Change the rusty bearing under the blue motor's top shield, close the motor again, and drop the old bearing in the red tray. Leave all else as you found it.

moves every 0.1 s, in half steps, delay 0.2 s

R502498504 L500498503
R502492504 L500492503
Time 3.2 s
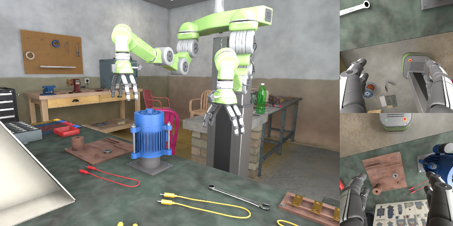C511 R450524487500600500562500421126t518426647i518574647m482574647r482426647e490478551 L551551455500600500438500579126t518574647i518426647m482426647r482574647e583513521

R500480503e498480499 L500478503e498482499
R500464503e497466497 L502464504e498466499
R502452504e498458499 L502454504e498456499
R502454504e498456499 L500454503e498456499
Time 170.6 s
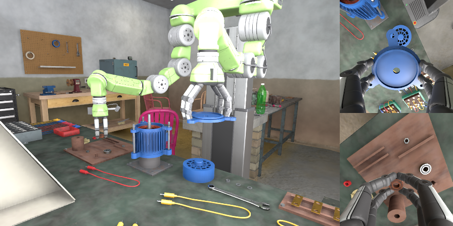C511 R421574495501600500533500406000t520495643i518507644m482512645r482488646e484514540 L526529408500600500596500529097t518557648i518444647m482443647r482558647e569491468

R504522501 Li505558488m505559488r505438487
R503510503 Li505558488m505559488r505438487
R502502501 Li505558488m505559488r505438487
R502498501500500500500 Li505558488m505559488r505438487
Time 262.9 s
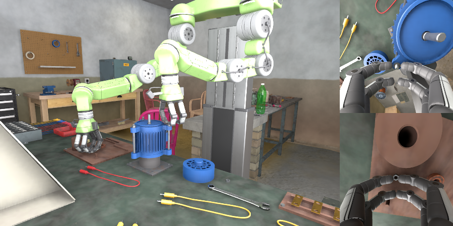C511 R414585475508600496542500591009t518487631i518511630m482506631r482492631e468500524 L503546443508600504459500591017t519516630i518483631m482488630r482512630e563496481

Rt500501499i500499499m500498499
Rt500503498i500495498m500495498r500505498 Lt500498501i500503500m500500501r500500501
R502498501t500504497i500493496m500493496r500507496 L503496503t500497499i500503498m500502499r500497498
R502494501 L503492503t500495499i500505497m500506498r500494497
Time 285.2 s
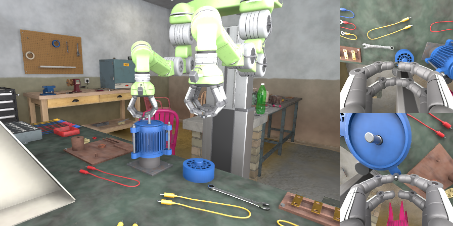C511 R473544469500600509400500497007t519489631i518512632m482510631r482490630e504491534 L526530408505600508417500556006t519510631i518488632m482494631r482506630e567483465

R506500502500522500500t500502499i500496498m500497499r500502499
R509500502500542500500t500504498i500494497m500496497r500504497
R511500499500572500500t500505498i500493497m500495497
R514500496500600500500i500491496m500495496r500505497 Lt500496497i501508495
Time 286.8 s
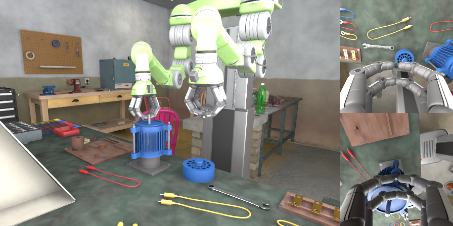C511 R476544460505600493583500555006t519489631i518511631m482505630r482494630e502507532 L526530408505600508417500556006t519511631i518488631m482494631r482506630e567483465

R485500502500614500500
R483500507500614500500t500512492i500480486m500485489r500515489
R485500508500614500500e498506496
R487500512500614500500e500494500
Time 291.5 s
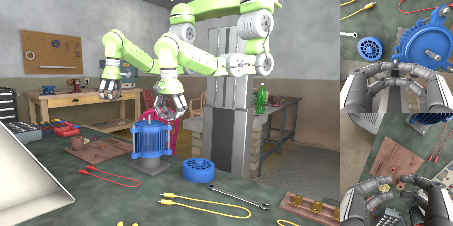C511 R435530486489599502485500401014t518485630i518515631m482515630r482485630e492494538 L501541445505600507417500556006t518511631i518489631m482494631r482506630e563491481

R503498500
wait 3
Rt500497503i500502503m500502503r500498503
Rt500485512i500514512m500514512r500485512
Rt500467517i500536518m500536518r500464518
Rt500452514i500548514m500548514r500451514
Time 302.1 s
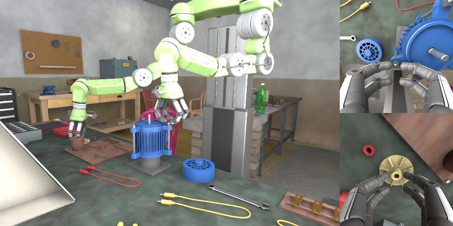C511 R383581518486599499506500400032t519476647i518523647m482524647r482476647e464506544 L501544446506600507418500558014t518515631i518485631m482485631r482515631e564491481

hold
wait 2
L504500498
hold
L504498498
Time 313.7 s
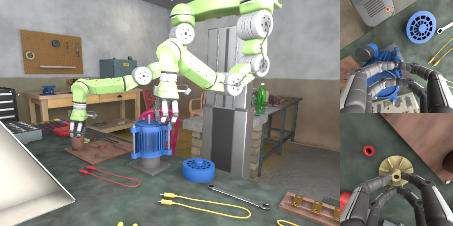C511 R383581518486599499506500400014t518485645i518515645m482505645r482496645e463503544 L495544441492600498524500403006t518511631i518489631m482494629r482506629e561510480

Re500506500 L505500515502616501500e501478498
L508500515500612500500
L509500511500590500500
L508500507500562500500
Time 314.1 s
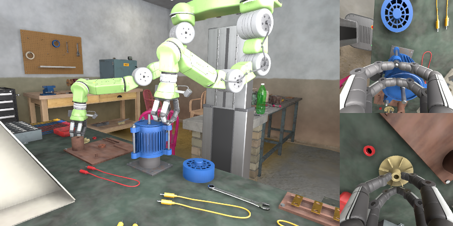C511 R383581518486599499506500400014t518485645i518515645m482505645r482496645e463504544 L496544444493600505442500418006t518511631i518489632m482494629r482506629e562507480

L505500504502534501500
Lt500487490i500521486m500516489
hold
L500500503500500500500
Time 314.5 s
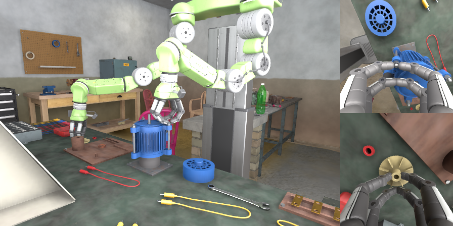C511 R383581518486599499506500400014t518485645i518515645m482505645r482496645e463505544 L497544445495600507416500446007t518511631i518488632m482494629r482506629e562507480

hold
Lt500490493i500516490m500512492r500488492
Lt500497498i500506497m500504498r500496498
Lt500501500i500499500m500499500r500501500
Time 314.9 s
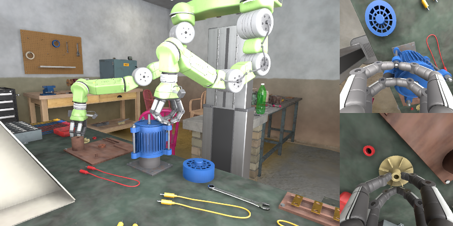C511 R383581518486599499506500400014t518485645i518515645m482505645r482496645e463505544 L497544445496600507416500446007t518511631i518488632m482494629r482506629e562507480

Lt500502500
Lt500503500i500498500m500498500r500502500
Lt500503500i500497500m500498500r500502500
Lt500504500i500495500m500494500r500506500
Li500497499m500493500r500506500
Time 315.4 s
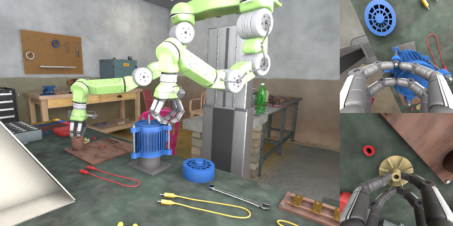C511 R383581518486599499506500400014t518485645i518515645m482505645r482496645e463505544 L496544446495600507415500447010t518513631i518487632m482493630r482508630e562507480

Lt500501500i500500499m500494501r500505501
Lr500503501
R503494500 L503496500
R503488500e497500497 L502490501t500499499e498484499
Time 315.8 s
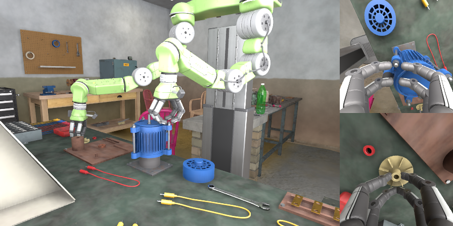C511 R383581518486599499506500400014t518485645i518515645m482505645r482496645e463505544 L496544446495600507415500447016t518516631i518484631m482486630r482514630e562507480

R503476500e498502499 L502478501r500501500e500472500
R504462501 L506466500
R504440501 L510446495500494500500
R504420501500492500500t501535478i500451460 L519434485498486499500
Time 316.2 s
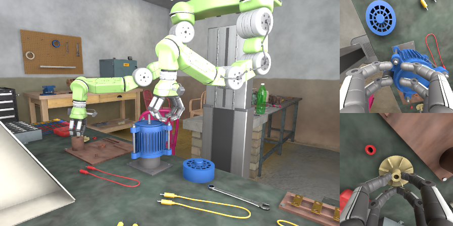C511 R383578518486599499506500400014t518485645i518515645m482505645r482496645e464505544 L496541446495600507415500447014t518515630i518485631m482485631r482515631e562504480

R507406498500458500500 L538450459498478499500
R512402495501424498500 L556474432498470499500
R522406490501408498500 L567492420498468499500
R530414484500404500500 L568496419498468499500
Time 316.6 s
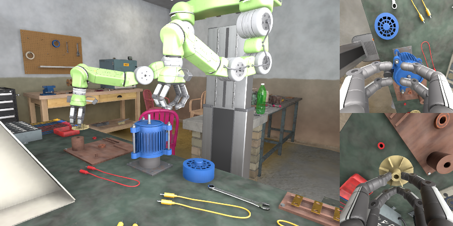C511 R384560517486599496527500404014t519485645i518515645m482505645r482496645e465503545 L502530439495600506423500436014t518515630i518485631m482485631r482515630e563495479

R538426480500404500500 L567500420498470496500
R545434476501404498500 L565500422497470497500
R552444471501404498500 L560498428497472497500
R557450468501404498500 L555498437497476497500
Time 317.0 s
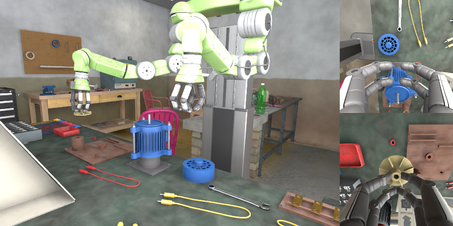C511 R390543513491599488583501444014t519485645i518515645m482505645r482496645e467497546 L516530421495600504440501420014t518515630i518485631m482485631r482515630e567494473

R564458463500404497500 L539498455498482499500
R569464460500404497500 L525500474498490499500
R575470457500404500500 L513500488498496499500
R579474455500404500500
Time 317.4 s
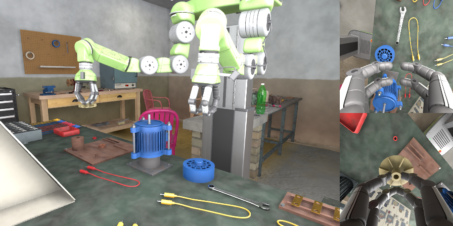C511 R403533505501599486599500512014t519485645i518515645m482505645r482496645e471490544 L525530409496600503454501411014t518515630i518485631m482485631r482515630e570493468

R583480453501404498500
R586484450501406498500
R583490450500414497500e530484478
R575494457500424497500e524498478
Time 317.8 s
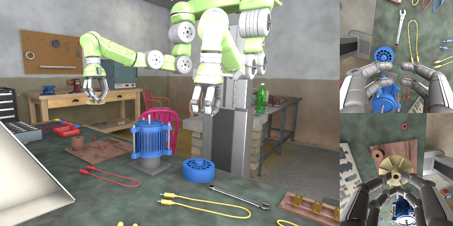C511 R420528495510599491567500574014t519485645i518515645m482505645r482496645e478483541 L526530408496600502455500411014t518515630i518485631m482485631r482515630e570493467

R556496469498444499500
R534498482498466499500
R517498493500484500500
R506498500500494500500
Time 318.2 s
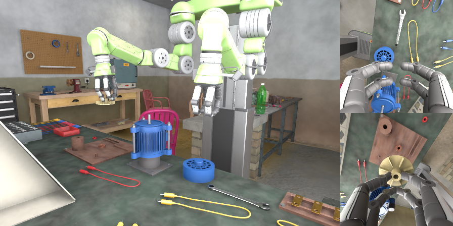C511 R434527487513599497523500597014t519485645i518515645m482505645r482496645e484481537 L526530408496600502455500411014t518515630i518485631m482485631r482515630e570493467

R502498501
hold
hold
hold
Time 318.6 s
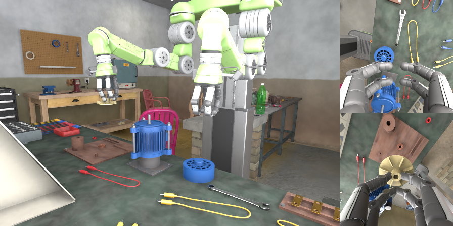C511 R435527486514599498518500598014t519485645i518515645m482505645r482496645e485481537 L526530408496600502455500411014t518515630i518485631m482485631r482515630e570493467

hold
hold
R500500503
L502498504
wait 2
L502498501
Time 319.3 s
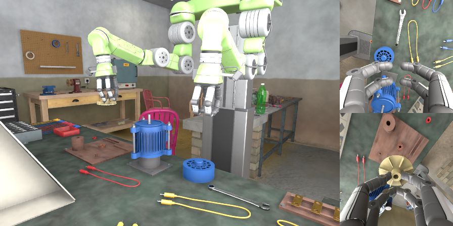C511 R435527486514599498518500598014t519485645i518515645m482505645r482496645e485481537 L526530408496600502455500411014t518515630i518485631m482485631r482515630e570493467

Lm500499500
Lt500507506i500494506m500493506r500507506
Lt500524516i500476516m500475516r500525516
Rt499535478i501450459 Lt500545517i500460517m500460517r500540517
Lt500545510i500453510m500453510r500547510
Lt500535501i500464502m500465502r500534502
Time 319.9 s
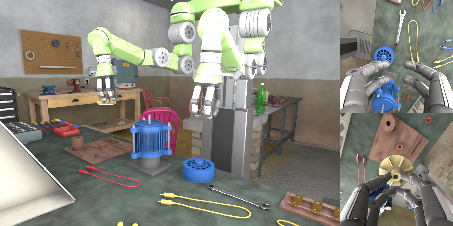C511 R435527486514599497518500598014t519485645i518515645m482505645r482496645e485481537 L526530408496600502455500411041t518529642i518472642m482472642r482529642e570493467

Rm500456459r500544459 Lt500519498i500477498m500477498r500523498
Rm500457459r500543459
Lr500505499
R503498503t500535479 L502498504500498500500t500495500i500502500m500502500r500497500
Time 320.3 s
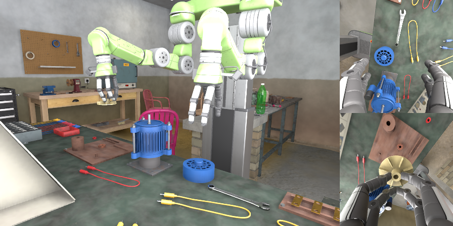C511 R435527486514599497518500598014t518485645i518515645m482505645r482496645e485481537 L526530408496600502455500411126t518572647i518428647m482428647r482571647e570493467

R507494498m500457460 L501500508i500505500m500505500r500495500
R516492490e501510493 L501502520500494500500r500495500
R535490475m500456460r500544460e508516488 L500508540498486499500t500499500m500501500r500499500
R554492462m500457460r500543460 L498520557498480499500t500495501i500507502m500507502r500492502
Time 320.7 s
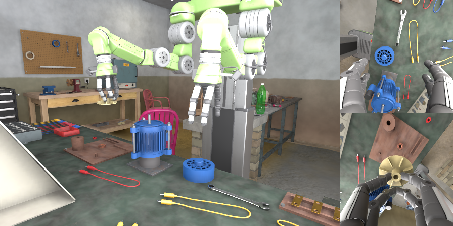C511 R436527485514599498518500598014t518485645i518515645m482504644r482496644e485480537 L526530409496600502456500410123t518569647i518430647m482430647r482570647e570493468

R570492450m500456460r500544460 L499542562498472499500t501500500i500501500m500501500r500500499e517524547
R578494441 L498562560500468497500t500496501i500509502m500509502r500491502e523528547
R582496436 L499578547501468498500t500503499i500498499m500498499r500503499
R583498435 L498586533501468498500t500502499
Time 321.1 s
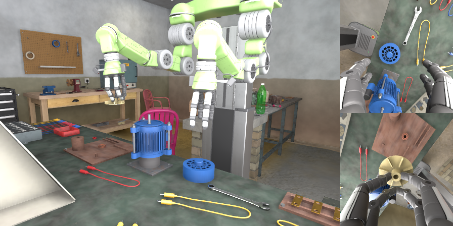C511 R448525476513599498518500598014t518485646i518515645m482504644r482496645e489483534 L526537421498600500473500404116t518566647i518434648m482434648r482565647e573497476

R583498435 L499592520500470497500i500495498
R582500436e523502467 L501592514500472497500e503526508
R581500438 L499582510500476500500
R579500439e522494466 L502570507499480502500
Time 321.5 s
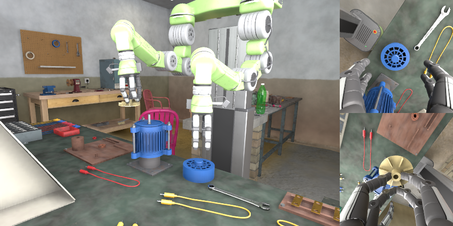C511 R466525461513599498518500598014t518485646i518515645m482504644r482496645e494485527 L525556427500600500496500400120t518568646i518433647m482433647r482567647e577505483

R574508445 L502546504
R561518455e510504482 L502520501e498522499
R534518476e508500488 L500506503500500500500e497516497
R510512495 L500500503
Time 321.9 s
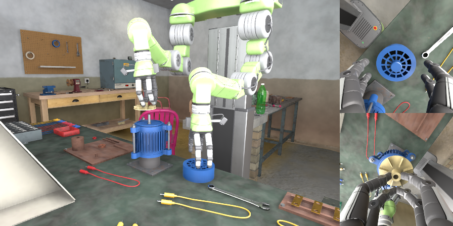C511 R482527448513599498518499598014t518485646i518515645m482504644r482496645e499485520 L525569428500600500507500400120t518568646i518432646m482432647r482568647e578510484

R499504502
hold
hold
hold
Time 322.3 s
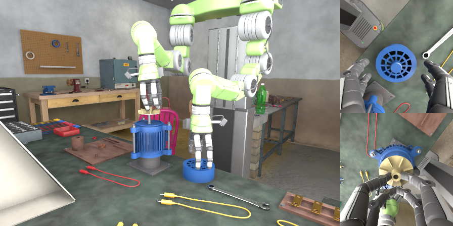C511 R485529446513599498518500598014t518485646i518515645m482504644r482496645e501485519 L525570428500600500507500400121t518568646i518432646m482432647r482568647e578512484

hold
hold
hold
hold
hold
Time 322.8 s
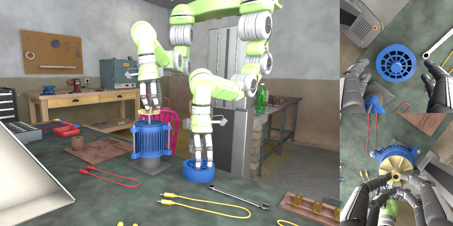C511 R485529446514599498518500598014t518485646i518515645m482504644r482496645e501485519 L525570428500600500507500400121t518568646i518432646m482432647r482568647e578512484

R500500506 L500498503
hold
hold
R500498503
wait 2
R500502503
R500506503
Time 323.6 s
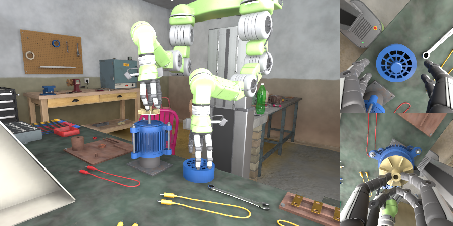C511 R485529446514599497518500598014t518485646i518515645m482504644r482496645e501485519 L525570428500600500507500400121t518568646i518432646m482432647r482568647e578512484

R500506503
R500504503
hold
R500500503
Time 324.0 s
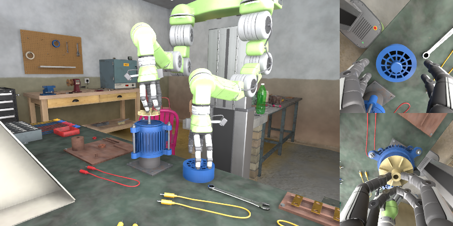C511 R485531446514599498519500598014t518485646i518515645m482504644r482496645e501486519 L525570428500600500507500400121t518568646i518432646m482432647r482568647e578512484

R500500503
hold
R502500501
R502502501
R500504503
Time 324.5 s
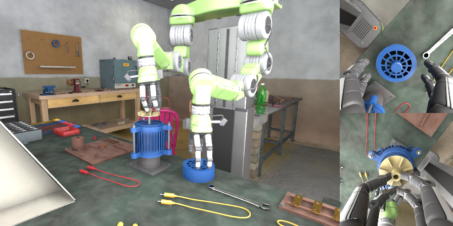C511 R485531446514599498519500598014t518485646i518515645m482504644r482496645e501486519 L525570428500600500507500400121t518568646i518432646m482432647r482568647e578512484

R500506503
R500516503
R500526503 L499500502
R500530503
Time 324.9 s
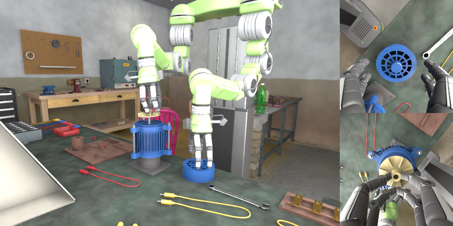C511 R485532446513599497518500598014t518485646i518515645m482504644r482496645e501487519 L525570428500600500507500400121t518568646i518432646m482432647r482568647e578512484

R500530503
R500528503
R500526503
R499526504
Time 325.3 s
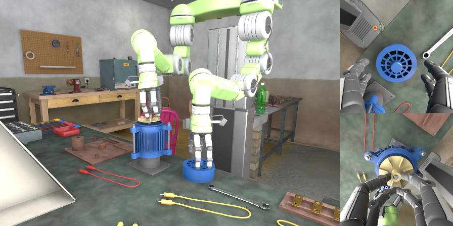C511 R485536446513599497518500598014t518485646i518514645m482504644r482496645e501490519 L525570428500600500507500400121t518568646i518432646m482432647r482568647e578512484

R499524504
R499526504
R500532503
R500538503t500536476i500452464
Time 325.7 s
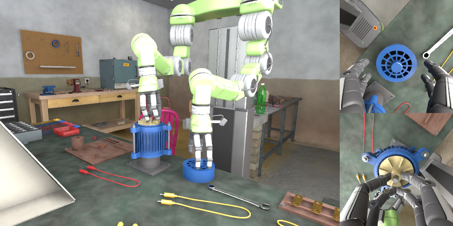C511 R485539446513599497519501598013t518485645i518514645m482504644r482496645e501492520 L525570428500600500507500400121t518568646i518432646m482432647r482568647e578512484

R499542504
R499544504
R499544504
hold
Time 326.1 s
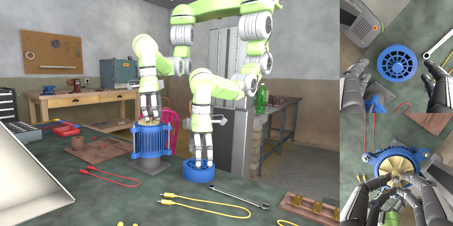C511 R485540446512599496519502598013t518486644i518515643m482504644r482496645e501493519 L526570428500600500507500400121t518568646i518432646m482432647r482568647e578512484

hold
hold
R498534506t500519491i500471487m500473483r500527483
R498524506t501500500i500499501m500499500r500501500
R498514506t500499500i500500501m500501500r500499500
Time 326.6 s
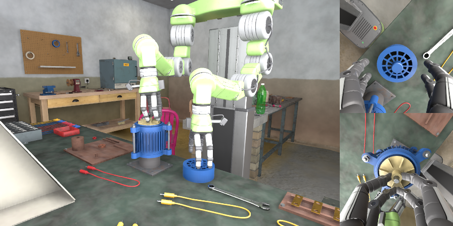C511 R485540446511599496519502598013t518486644i518515643m482504644r482496645e501493519 L526570428500600500507500400121t518568646i518432646m482432647r482568647e578512484

R499506504t500499500i500501501m500501500r500499500
R499502504t500499500i500501500m500500499r500499499
R499500504t500498500i500502500m500501499r500498499
R498498506t500491501i500508501m500511500r500489500
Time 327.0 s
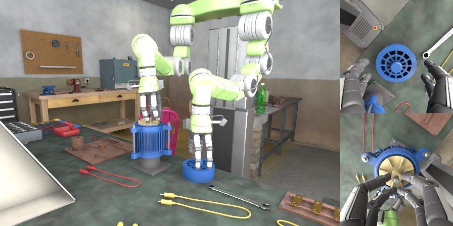C511 R485540446513599497519500598017t518484644i518517644m482507646r482494645e501492519 L525570428500600500507500400121t518568646i518432646m482432647r482568647e578512484

R500496506t501488502i500511503m500515501r500485501
R499496504t501487502i500513503r500486501
R500496503t501494502i500507502m500510502r500489502
Rt500501501i500500501m500506501r500495501
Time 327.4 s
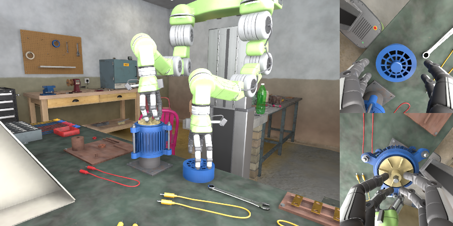C511 R485539446513599497519500598035t518475646i518525645m482517645r482483645e501492520 L525570428500600500507500400121t518568646i518432646m482432647r482568647e578512484

Rt500505500i500495500m500503501
Rt500505500i500494500m500501500
hold
hold
